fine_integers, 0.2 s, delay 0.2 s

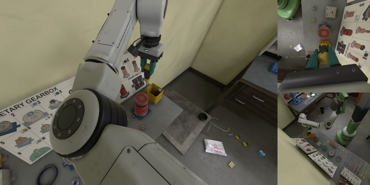R 871 110 354, 0 0 -100, 61 79 0, 31. Base. Head -6 52. Camera 517 187 651, 61 -6 -79, -10 -99 0
87146,10982,35353,10160,29705,20,3097,0,0,0,-1040,9078

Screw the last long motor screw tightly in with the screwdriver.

87046,10842,35338,-5036,31005,59,2149,0,-3,-4,-1044,9078
